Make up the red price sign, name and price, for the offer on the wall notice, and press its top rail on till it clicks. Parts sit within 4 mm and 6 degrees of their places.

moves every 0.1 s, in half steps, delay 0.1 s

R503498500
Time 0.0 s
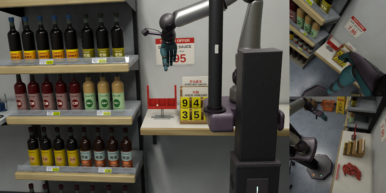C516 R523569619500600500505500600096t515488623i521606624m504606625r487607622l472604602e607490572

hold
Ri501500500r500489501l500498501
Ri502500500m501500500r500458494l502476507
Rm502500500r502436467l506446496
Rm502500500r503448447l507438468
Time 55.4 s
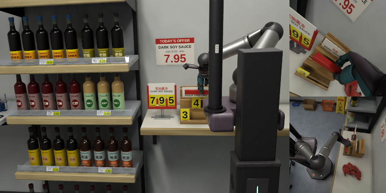C516 R572619696501600505513495599016t515532624i524563625m507563625r489542556l478542551e650537642

R384452546e404502555
R385454547e400506551
R386456549e400508546
R385458550498500501500e396512542
R386460552e393516538
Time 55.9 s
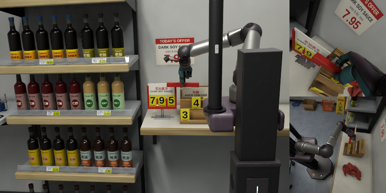C516 R547610706501600505513495599016t515532624i524563625m507563625r489542556l478542551e629538653

R387464556e391520532
R392468557e391524528
R407480556e399528522
R423490551e414530515
R451504538e438528512
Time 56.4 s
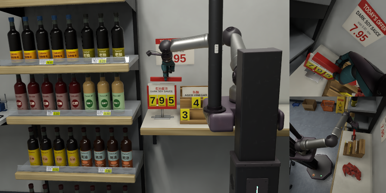C516 R526604717501600504513496599016t515532624i524563625m507563625r489542556l478542551e610542658

R474512525
R491514514
Rm499489495r500501500
R500502500
hold
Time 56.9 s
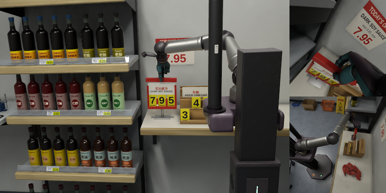C516 R521607722500600504513496599016t515532624i524563625m507563625r490543556l478542551e602546660

hold
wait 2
R505498496
hold
hold
R503496498
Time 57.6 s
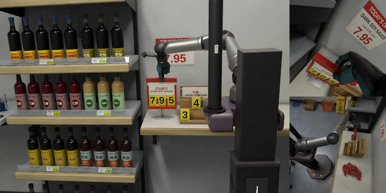C516 R521607722500600504513496599016t515532624i524563625m506563625r490543556l478542551e603546660

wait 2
R503498498502498499500
R502500496502496499500
R502504496503496498500
R500508497
R500510497
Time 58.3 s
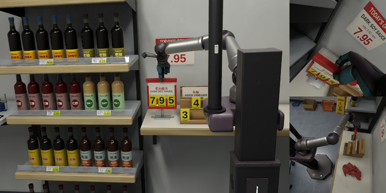C516 R521607722501600505511495599016t515532624i524563625m506563625r490543556l478542551e603546660

R502512499
R503512498
R503512498
R503512498
R503510498
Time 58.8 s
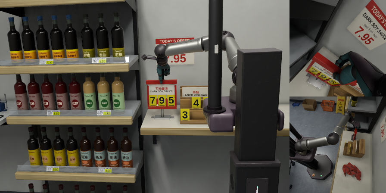C516 R521610722501600506511494599016t515532624i524563625m506563625r490543556l478542551e603547660

R500510497
R500510497
R500510497
hold
hold
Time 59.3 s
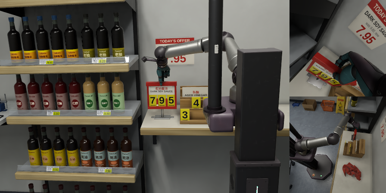C516 R521613722501600506511494599016t515532624i524563625m506563625r490543556l478542551e602548660

R503498498
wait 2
R503502498t502531487i497485495m499483491l500500501
R503506498t506545474i496477490m498475485r500500501
R503510498t506547472i496476489m498474485e499514506
R503512498i497476489r500500499
R503516498r500500499
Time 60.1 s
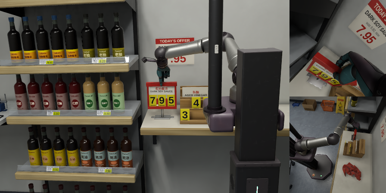C516 R521613722501600506510494599014t514533624i518563624m506562624r490543557l478542552e602549661

R503520498i502475489l501500499
R506524498
R506528498
Rt509548470i503476490m499476487
R506526498
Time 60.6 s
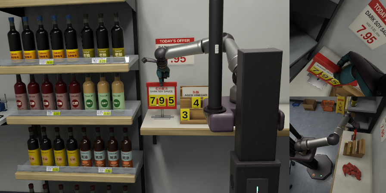C516 R520614722501600507510493599014t513533624i517563624m506562624r490543556l478542551e602549661

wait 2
R506516498
R506506498
R507498500
R506492498
R506490498
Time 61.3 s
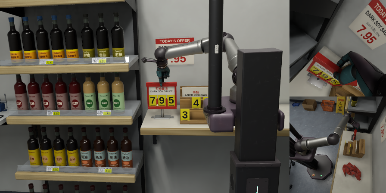C516 R520614722501600506510494599014t514533624i517563624m506562624r490543556l478542551e602548661

hold
hold
R506490498t506538481i503479492m499481491
Rt502514495i501493498m500493497
R506488498t500499500i499501500m500501500
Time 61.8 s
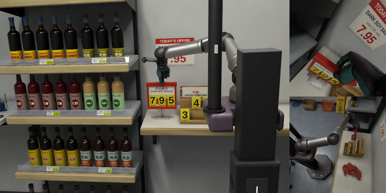C516 R521613722501600505510494599015t515533624i520563625m505563625r490543556l478542551e603548661

R504484499t499497500i498503500m500503500
R504470499t499496500i499505500m500505500
R503454498t500483499i500517500m500515500r500498503l500498504e499488496
R502436493t500481499i501513500m501512500r500497504l500499503e504480492
R506422485t501488500i503507500r500499505l501498506e509470488
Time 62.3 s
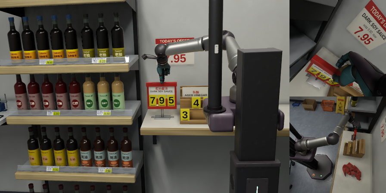C516 R521608722501600506511494599037t514522624i518574625m506574625r490542558l478541552e603546660

R517420467t500498500r500499503l501499503e522458483
R527428447i502500500l500500502e534454479
R538444421i503500500r500500502l500500502e551450474
R544462399r500500502e557450469
R542476393r500500502e553454470
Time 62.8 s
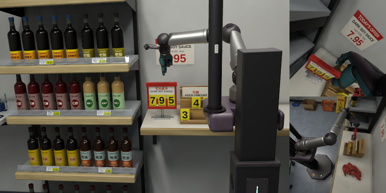C516 R527593710501600506511494599047t515515624i523578625m507578625r490541563l478539557e611535655

R534488396r500500502l500500502e543464474
R524496416r500500502
R513500438r500500502l501500501
R508500464
R503498480
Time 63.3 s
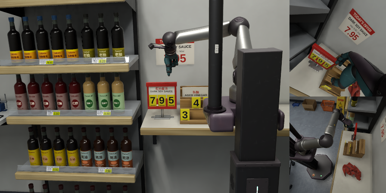C516 R531591694501600506511494599047t515515624i524577625m507578625r490540565l479539559e617529651

hold
hold
hold
hold
hold
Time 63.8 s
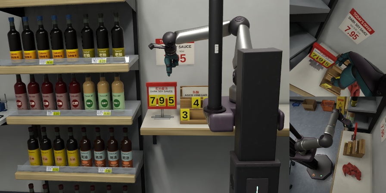C516 R531591693501600506511494599047t515515624i524577625m507578625r490540566l479539559e618529650

hold
hold
hold
hold
hold
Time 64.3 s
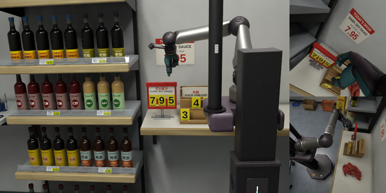C516 R531591693501600506511494599047t515515624i524577625m507578625r490540566l479539559e618529650

done
